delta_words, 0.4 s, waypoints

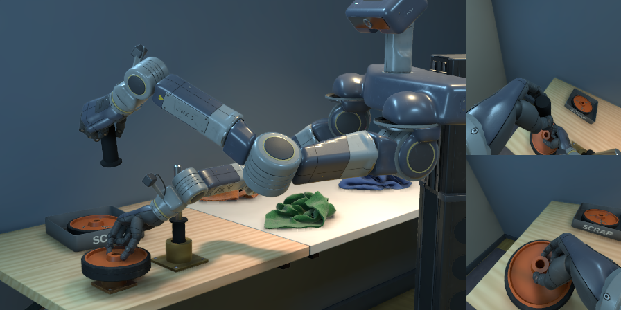R -278 566 1595, -39 80 -46, -76 0 65, 22, tips 16 19 124, 15 70 125, 6 43 71, -10 41 63, -21 40 57. L -278 262 1523, 1 70 71, 100 0 -2, 25, tips 14 -23 124, 24 -61 125, 7 -65 125, -10 -43 56, -22 -42 50. Base. Camera 647, 0 20 98, 100 0 0

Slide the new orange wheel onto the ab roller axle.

R right 1 up 13 away 1 tipaway 0 close 15t500514497i501486497m500500495r500500496l500500496 L right 0 close 15t500486497i499504499m500509497r500500500l500500500 B500500500
